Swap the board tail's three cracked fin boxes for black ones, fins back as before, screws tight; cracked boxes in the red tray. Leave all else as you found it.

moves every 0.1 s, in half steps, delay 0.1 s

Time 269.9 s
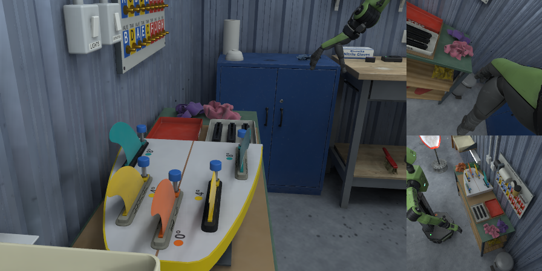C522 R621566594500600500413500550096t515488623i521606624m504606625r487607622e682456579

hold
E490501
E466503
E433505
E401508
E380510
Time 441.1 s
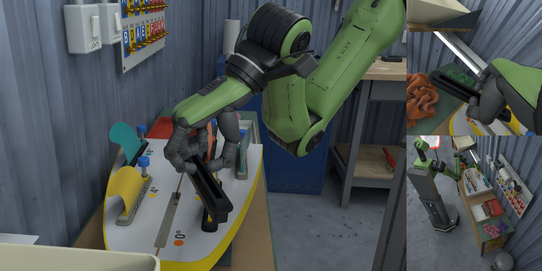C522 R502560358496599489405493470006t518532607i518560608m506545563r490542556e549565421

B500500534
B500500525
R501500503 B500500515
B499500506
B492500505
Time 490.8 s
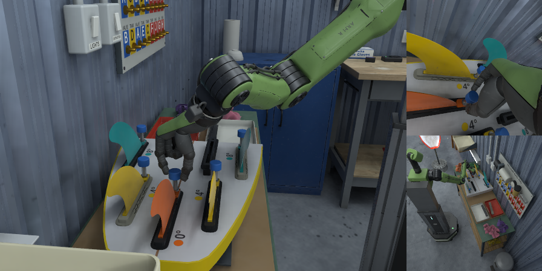C522 R488584409500600500422500563017t511525624i520569626m507545570r490542562e549550454

Rt495509500i505492499
Rt503510499i497490498
Rt509511499i494488497
Rt510507500i495492498
Ri495493498
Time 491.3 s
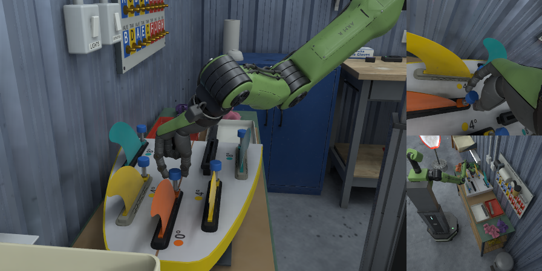C522 R488584409500600500422500563001t501536624i529559625m507545570r490542562e549550454

Rt510506499i495493497
Rt510506498i494493497
Rt511507498i493493497
Rt512508498i493492497
Rt512509497i494491497
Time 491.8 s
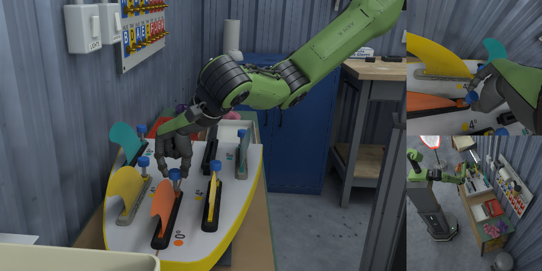C522 R488584409500600500422500563006t505532624i524562626m507545570r490542562e549550454

Rt511510497i495490497
hold
Rt504500500i497501500
Rt503497500i499503500
Rt502496500i499505500
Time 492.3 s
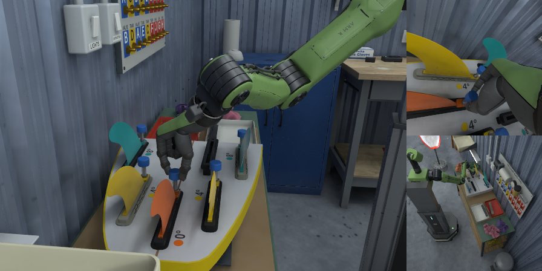C522 R488584409500600500422500563012t515528625i515566626m507545570r490542562e549550454

Rt498497499i501503499
Rt491499499i507501499
Rt485504500i513496500
Rt485507500i514493500
Rt492508500i509492500
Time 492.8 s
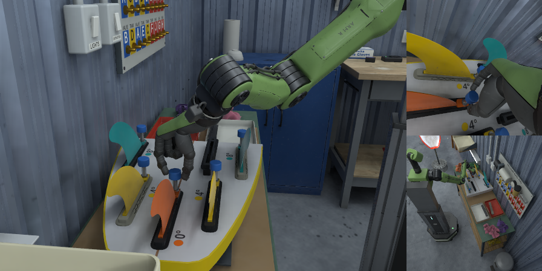C522 R488584409500600500422500563015t507526625i523568625m507545570r490542562e549550454

Rt501509499i501491499
Rt507511499i495490498
Rt509511499i493489497
Rt509506500i494493498
Rt510506500
